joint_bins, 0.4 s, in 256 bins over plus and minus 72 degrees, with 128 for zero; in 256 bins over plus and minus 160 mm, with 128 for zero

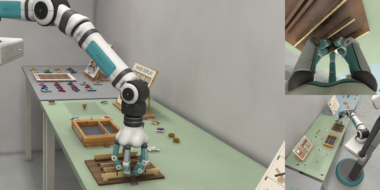R joints 32 79 50 0 51 39, 651 -363 893, 0 0 -100, 33 -94 0, 29, tips 0 -22 147, 21 -7 146, 14 18 147, -13 18 147, -21 -7 146. Torso joints 878. Base. Camera 628 -1532 1394, 4 98 -21, 100 -3 6

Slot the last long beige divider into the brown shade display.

128 129 127 128 128 128 35 128 132 128 125 129 128 126 125 128 130 125 128 131 129 128 128 128 128 128
